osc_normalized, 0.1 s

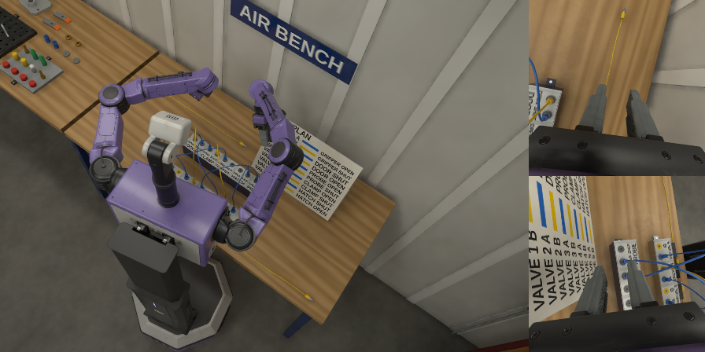R 514 -160 268, -39 -38 -84, -92 18 35, 30. L 601 196 269, 32 37 -87, 95 -12 30, 30. Base. Camera -390 -377 1657, 47 10 -87, 40 -91 11

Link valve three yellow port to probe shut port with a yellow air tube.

[0.000, 0.000, 0.000, 0.000, 0.000, 0.000, 0.37, 0.000, 0.000, 0.000, 0.000, 0.000, 0.000, 0.37, 0.155, 0.003, 0.080]
